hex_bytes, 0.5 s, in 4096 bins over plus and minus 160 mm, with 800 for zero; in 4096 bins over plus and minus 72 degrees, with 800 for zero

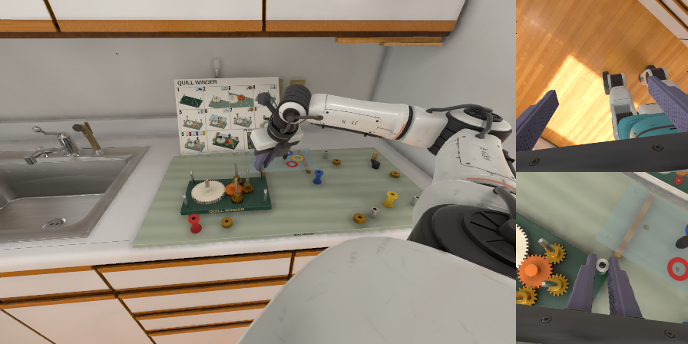R 10 354 550, -25 86 45, 88 1 47, 16. L -315 198 -83, 0 100 0, 62 0 78, 128. Base. Head -51 35. Camera 442, 0 57 82, 100 0 0

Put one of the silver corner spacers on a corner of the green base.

7E07FF8307FC8087FCFFF800800800800800800000800800800800800
